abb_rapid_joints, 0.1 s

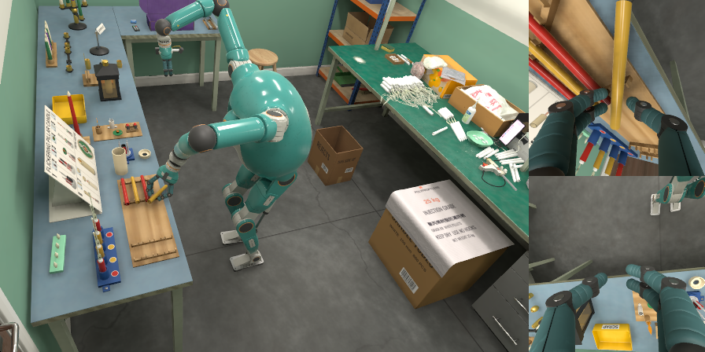R joints 20 131 -3 113 -58 81 117, 359 -429 285, -8 -12 -99, 6 99 -12, 26, tips 0 -22 145, 12 21 146, -12 21 146. L joints 117 50 -125 117 -133 57 -103, 508 171 43, 49 11 -86, -72 61 -33, 25, tips 0 22 145, 12 -20 147, -12 -20 147. Torso joints 437. Base. Camera 605 1335 1260, -33 -66 -67, -94 32 14
T_ROB_R: MoveAbsJ [19.6,130.6,-2.7,112.6,-57.8,80.7,116.5], vmax, fine, tool0;
T_ROB_R: g_MoveTo 25.6;
T_ROB_R: Set_thumb [0.0,-22.0,145.3];
T_ROB_R: Set_index [11.5,20.7,146.3];
T_ROB_R: Set_middle [-11.5,20.7,146.3];
T_ROB_L: MoveAbsJ [117.2,49.8,-124.9,117.2,-133.0,56.7,-103.0], vmax, fine, tool0;
T_ROB_L: g_MoveTo 25.2;
T_ROB_L: Set_thumb [0.0,21.9,145.5];
T_ROB_L: Set_index [11.5,-20.5,146.8];
T_ROB_L: Set_middle [-11.5,-20.4,146.6];
Set_torso [436.8];
Set_base [0.0,0.0,0.0];

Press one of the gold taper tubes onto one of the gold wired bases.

T_ROB_R: g_MoveTo 25.9;
T_ROB_R: Set_thumb [0.0,-22.5,145.1];
T_ROB_R: Set_index [11.5,21.0,146.3];
T_ROB_R: Set_middle [-11.5,21.0,146.3];
T_ROB_L: MoveAbsJ [116.8,49.7,-124.9,117.0,-133.3,56.7,-102.9], vmax, fine, tool0;
T_ROB_L: g_MoveTo 25.0;
T_ROB_L: Set_thumb [0.0,22.2,145.8];
T_ROB_L: Set_index [11.5,-20.7,147.0];
T_ROB_L: Set_middle [-11.5,-20.1,146.5];
Set_base [-0.2,0.0,0.0];
